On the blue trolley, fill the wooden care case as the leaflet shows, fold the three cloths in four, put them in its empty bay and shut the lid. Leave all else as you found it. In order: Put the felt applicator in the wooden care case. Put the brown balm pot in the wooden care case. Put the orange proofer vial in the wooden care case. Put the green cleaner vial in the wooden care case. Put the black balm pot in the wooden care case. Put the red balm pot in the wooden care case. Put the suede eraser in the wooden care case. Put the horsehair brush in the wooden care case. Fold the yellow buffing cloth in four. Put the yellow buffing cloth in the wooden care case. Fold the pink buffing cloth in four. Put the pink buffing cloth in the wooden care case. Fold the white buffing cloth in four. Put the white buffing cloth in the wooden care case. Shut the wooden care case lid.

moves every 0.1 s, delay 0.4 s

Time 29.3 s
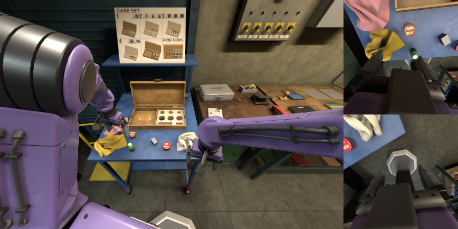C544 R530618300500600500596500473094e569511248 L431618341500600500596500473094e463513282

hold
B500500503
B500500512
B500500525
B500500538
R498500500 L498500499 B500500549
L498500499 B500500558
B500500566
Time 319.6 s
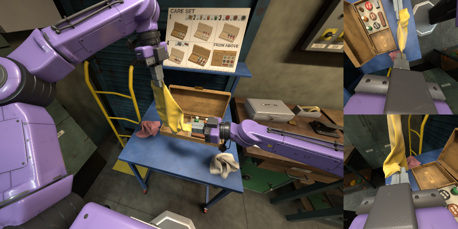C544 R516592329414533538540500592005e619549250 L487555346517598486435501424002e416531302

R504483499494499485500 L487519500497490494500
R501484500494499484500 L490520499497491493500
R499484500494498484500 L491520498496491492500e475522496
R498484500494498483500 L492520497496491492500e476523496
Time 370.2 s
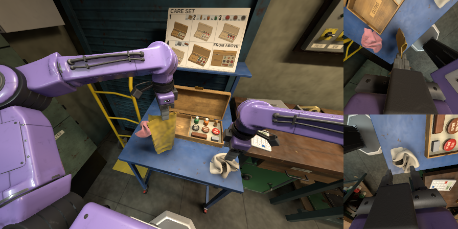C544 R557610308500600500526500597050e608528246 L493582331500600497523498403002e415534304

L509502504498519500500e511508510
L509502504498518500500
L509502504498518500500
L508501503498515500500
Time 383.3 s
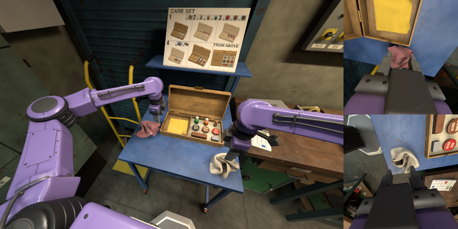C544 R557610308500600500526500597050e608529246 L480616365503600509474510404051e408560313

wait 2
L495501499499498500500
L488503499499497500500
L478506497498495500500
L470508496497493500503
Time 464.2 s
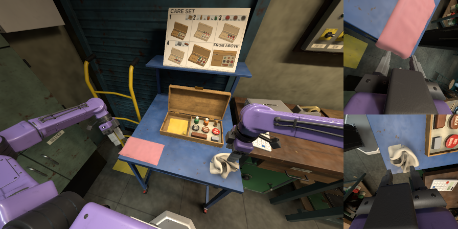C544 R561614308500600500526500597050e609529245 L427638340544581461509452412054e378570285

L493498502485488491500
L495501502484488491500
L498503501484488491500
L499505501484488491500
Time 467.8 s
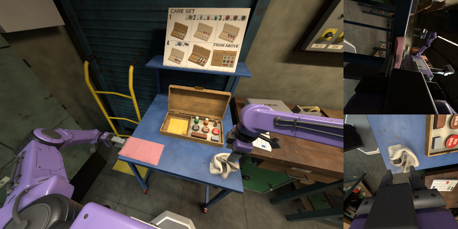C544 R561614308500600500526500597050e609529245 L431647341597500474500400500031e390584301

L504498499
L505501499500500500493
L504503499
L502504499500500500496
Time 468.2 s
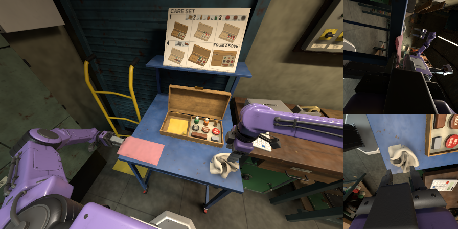C544 R561614308500600500526500597050e609529245 L430645342597500474500400500020e389583300

L501505499
L500504499500500500497
L500503500
L500501500500500500506
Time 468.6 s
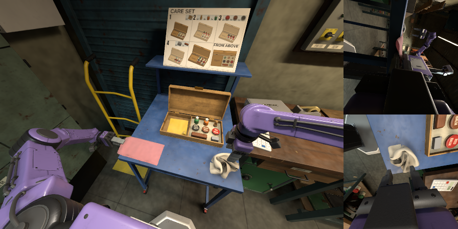C544 R561614308500600500526500597050e609529245 L431645342597500474500400500008e389583301

hold
L500500500500500500495
hold
hold
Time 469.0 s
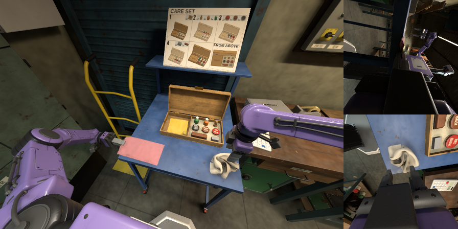C544 R561614308500600500526500597050e609529245 L431647341597500474500400500004e390584301

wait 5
L502497500501500503500
L503493499502500506500
L504488499503500511500
L506483498504500515500
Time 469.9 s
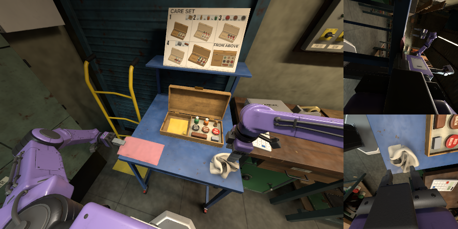C544 R561614308500600500526500597050e609529245 L431647341597500474500400500002e390584301

L507480497505501517500
L509478496505501518500
L511476496505501518500
L514474496505501518500e471517447
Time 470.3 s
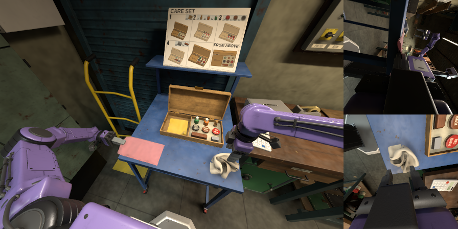C544 R561614308500600500526500597050e609529245 L432643341596511475510401497002e386577297

L517472496505501517500e476544446
L517472497506500517500e484551455
L516471498506499518500e493538471
L514471498506499519500e497520483
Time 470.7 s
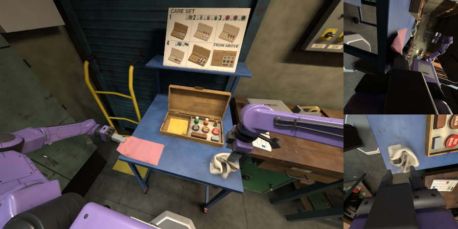C544 R561614308500600500526500597050e609529245 L436636340591532475531405492002e377572284

L514471497505499518500
L515471496505500518500
L516472496504500517500
L518473495504500517500
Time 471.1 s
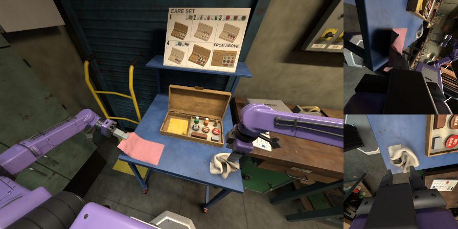C544 R561613308500600500526500597050e609529245 L441626339583551478549414487002e373586271

L519473495504500516500
L521474494505500516500
L521474494505500516500
L521474494505500516500
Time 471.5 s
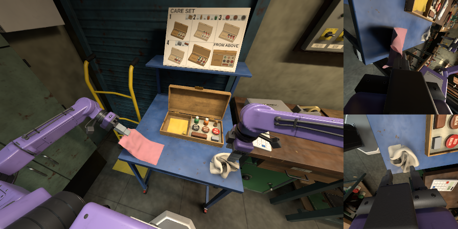C544 R561613308500600500526500597050e609529245 L447616337571568481566427483002e373584272

L521474494504500516500
L521474494504501516500
L522475494505502516500
L523476494505503516500
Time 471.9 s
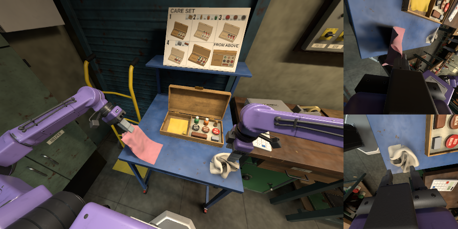C544 R561613308500600500526500597050e609529245 L454607335556581485579442479002e374576277

L524477493506504515500
L524478493506506515500
L525478493506508515500
L525479493506510514500
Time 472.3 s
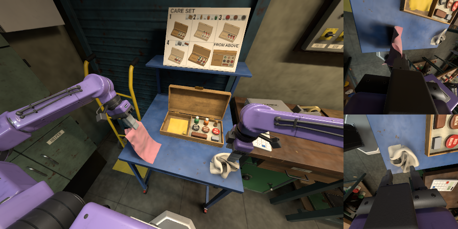C544 R561613308500600500526500597050e609529245 L461599333539591489588459475002e378562283

L525480493506511513500
L525481494506511512500
L522484495505512510500
L520487497504514508500
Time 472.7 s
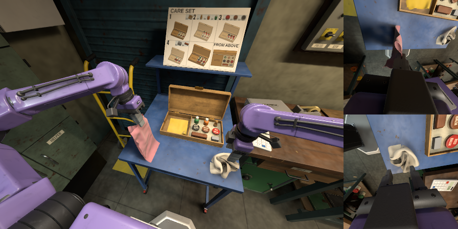C544 R561613308500600500526500597050e609529245 L469591331522597493591477465002e387546289

L517491498503516506500
L515493500502518504500
L513495501502518502500
L512495501501519501500
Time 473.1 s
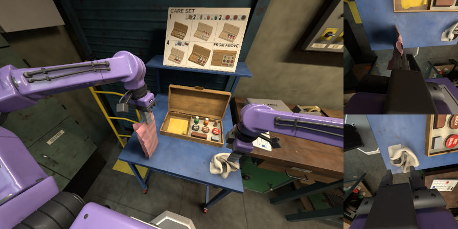C544 R561613308500600500526500597050e609529245 L477586329509600497587491451002e398534292

L512496501501519501500
L512496501501519502500
L512496501502519502500
L513496501502519502500
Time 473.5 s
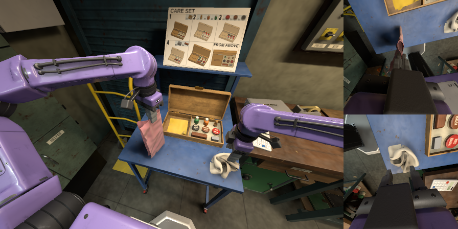C544 R561613308500600500526500597050e609529245 L482584329504600498575496434002e403532294

L512496501501519501500
L512497501501519501500
L511498502501518501500
L511499503501519501500
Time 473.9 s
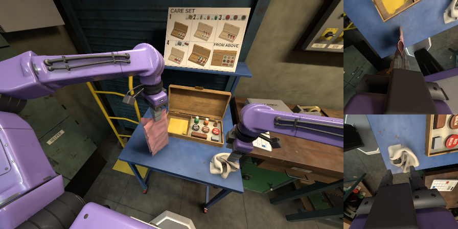C544 R561613308500600500526500597050e609529245 L486582330502600499559498419002e408530297

L510500504500519500500
L509500504500519500500
L509501505500519500500
L508501505501519500500
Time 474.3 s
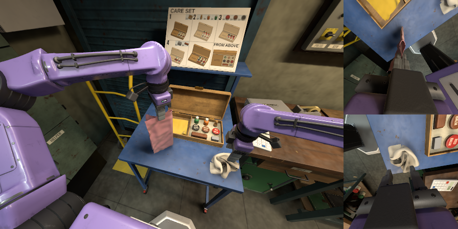C544 R561613308500600500526500597050e609529245 L490582330500600500540500408002e412530299

L509501505500519500500e507507511
L509501505500519500500e507508511
L509501505500519500500
L508502505500519500500
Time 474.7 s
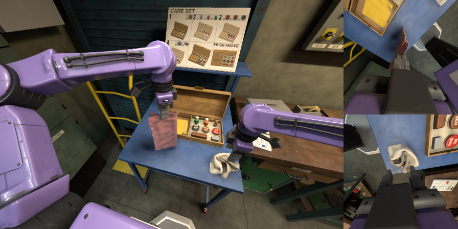C544 R561613308500600500526500597050e609529245 L493582332500600500518500402002e415531302

L508502505500519500500
L508501504500518500500
L507501504501515500500
L506501503501512500500
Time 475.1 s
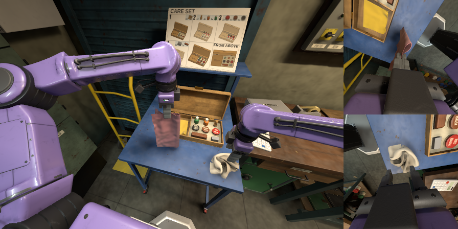C544 R561614308500600500526500597050e609529245 L496582334500600500496500400002e417534305

hold
L502500500500504500500
L500500500
hold
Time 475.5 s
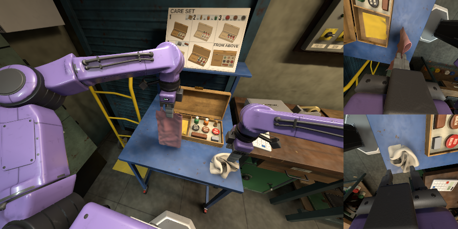C544 R561613308500600500526500597050e609529245 L498583335500600500477500403002e419535307

hold
hold
hold
hold
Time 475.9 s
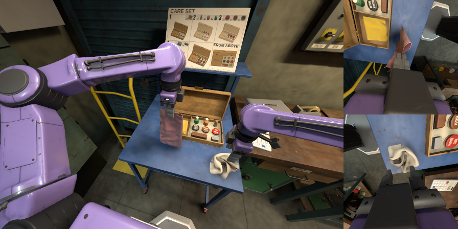C544 R561613308500600500526500597050e609529245 L499583335500600500474500403002e420536308

hold
hold
hold
hold
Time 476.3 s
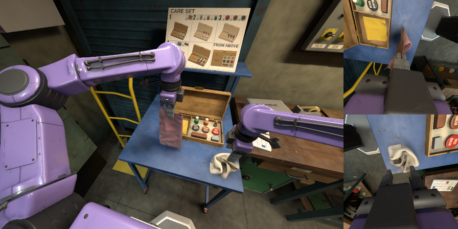C544 R561613308500600500526500597050e609529245 L499583335500600500474500403002e420536308

hold
hold
hold
hold
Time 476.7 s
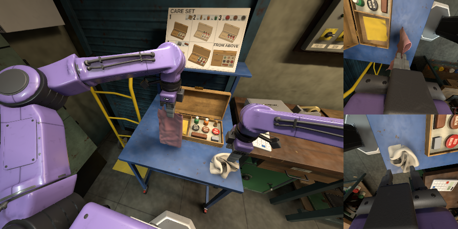C544 R561613308500600500526500597050e609529245 L499583335500600500474500403002e420536307

hold
hold
hold
hold
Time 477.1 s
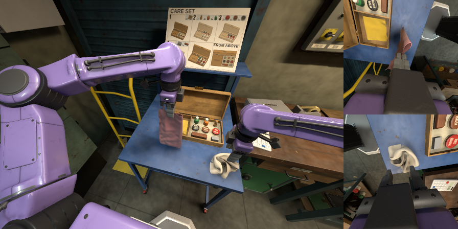C544 R561613308500600500526500597050e609529245 L499583335500600500474500403002e420536308

hold
L501500504501500500500
L502501508502500499500
L504503514504500499500
L505504518505500498500e503507506
L506504521506500498500e504508507
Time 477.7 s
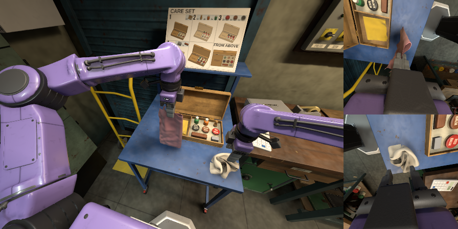C544 R561613308500600500526500597050e609529245 L499583335500600500474500403002e420536308

L507504522507500498500
L507504522507500498500
L506505522507500498500
L506506521506500498500
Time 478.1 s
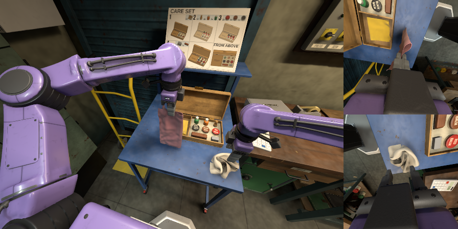C544 R561613308500600500526500597050e609529245 L500584340501600505474505404002e421537309

L506507521506500498500
L506508521506500499500
L505508520506500499500
L505509520505500499500e504510506
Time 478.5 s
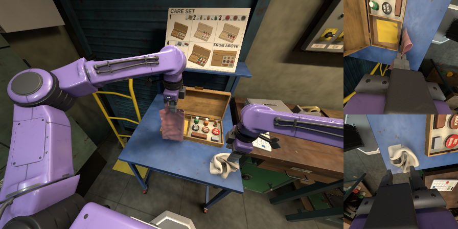C544 R561614308500600500526500597050e609529245 L502586348503599512474512404002e423539311

L505510519505500498500
L505511519
L505511519504500499500
L505511518504500499500
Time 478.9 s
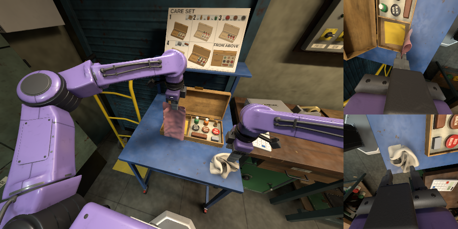C544 R561614308500600500526500597050e609529245 L504588355505598518475519405002e424541313

L505512517
L505513517503500499500
L504513517503500499500
L504514517
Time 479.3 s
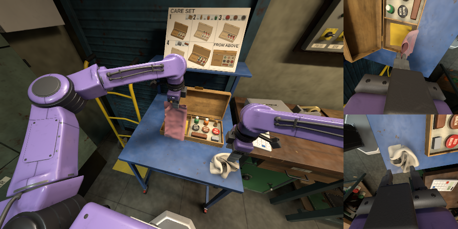C544 R561613308500600500526500597050e609529245 L506592361506597522475523406002e426544314

L504513517502500499500
L505513517502500500500e507512506
L505513517503500500500
L505513517
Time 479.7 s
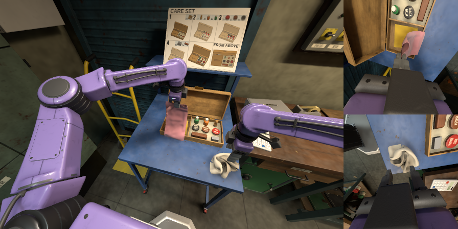C544 R561613308500600500526500597050e609529245 L507596367507596526475527407002e428547316

L505512517502500499500
L504511518
L504510518502500499500
L505511518
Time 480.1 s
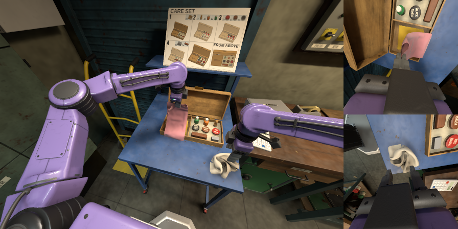C544 R561613308500600500526500597050e609529245 L509601373507596528475529407002e431550318

L505511518
L505511519502500500500
L505511518
L504509515502500499500
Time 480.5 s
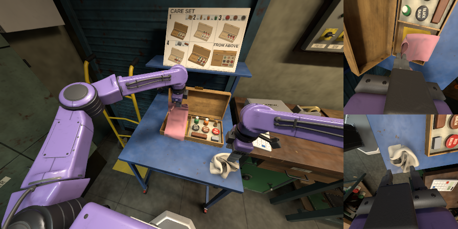C544 R561613308500600500526500597050e609529245 L510605379508595529476530408002e435553320

L503507512
hold
hold
hold
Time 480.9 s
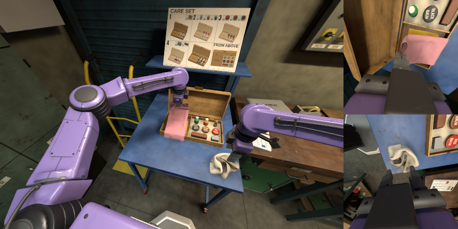C544 R561613308500600500526500597050e609529245 L512608385508595530476531408002e439556321

hold
hold
hold
hold
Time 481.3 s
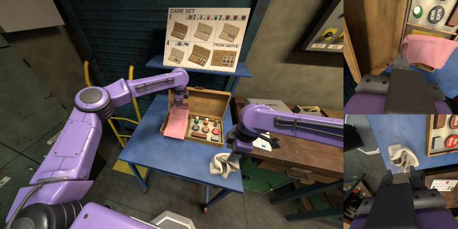C544 R561613308500600500526500597050e609529245 L513610387509595531476533409002e440557321

hold
hold
hold
hold
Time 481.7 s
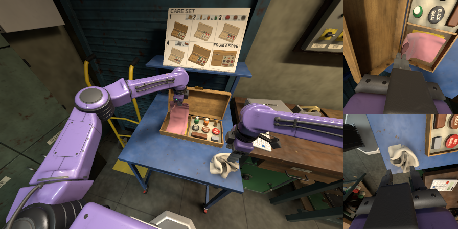C544 R561613308500600500526500597050e609529245 L513610387509595531476533409002e440557321

hold
L500503499499500501500
L500507498497500501500e503507502
L500513496495500502500
L499517495493500502500
L499520493491500502500
L498520491490500502500
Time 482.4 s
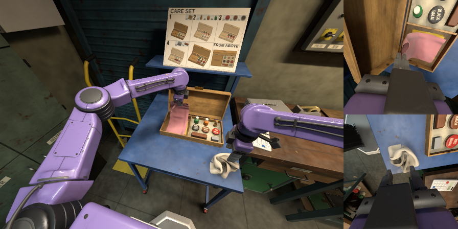C544 R561613308500600500526500597050e609529245 L513611387508595530476531408002e440557321

L498519489489500503500
L497516487488500503500
L497515486488500504500
L496515485487500504500
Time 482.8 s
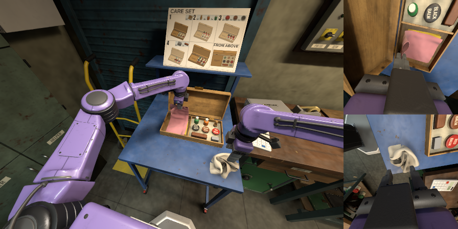C544 R561614308500600500526500597050e609529245 L512617385506598521475522406002e443561322

L497514485487501504500
L496514485487500503500
L497514485487500503500
L496513485487500504500
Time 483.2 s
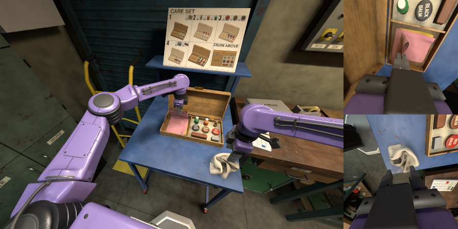C544 R561614308500600500526500597050e609529245 L511622380502600507474508404002e446563322

L497513485486500504500
L497512486487500504500
L497510488489500503500
L498508491492500502500
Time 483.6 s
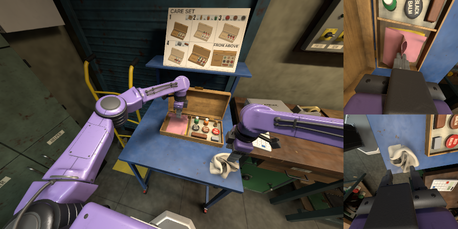C544 R561614308500600500526500597050e609529245 L510627375498600492474492404002e451566322

L499505494495500501500
hold
hold
hold
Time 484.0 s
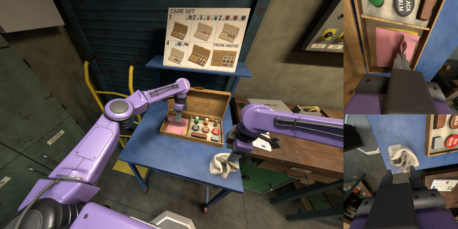C544 R561614308500600500526500597050e609529245 L509631371494598479475478406002e455569322

hold
L499501498
L499504496501500500500e490503501
L498507493502500499500
L497510491504500499500
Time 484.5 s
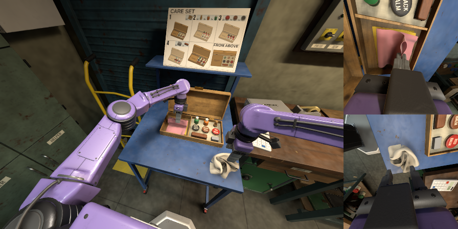C544 R561614308500600500526500597050e609529245 L509632371494597477475476406002e456570322

L497511489504500499500
L497512488505500499500
L497512489507500498500
L497511490509500497500
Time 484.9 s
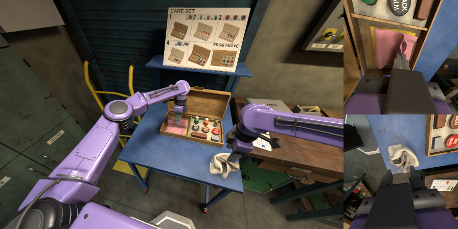C544 R561613308500600500526500597050e609529245 L509633369494598479475478406002e451570322

L498510490511500496500
L498509491511500496500
L499507493512500497500
L499506495512500497500
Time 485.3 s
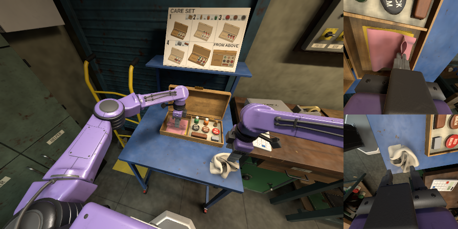C544 R561613308500600500526500597050e609529245 L508637365496599487474486404002e443569323

L500504497513500497500
L500503498512500496500
L500502498510500497500e485501498
L499501499508500498500
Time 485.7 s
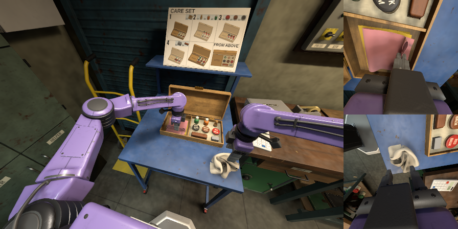C544 R561613308500600500526500597050e609529245 L507640363500600501474501403002e435567323

hold
hold
hold
hold
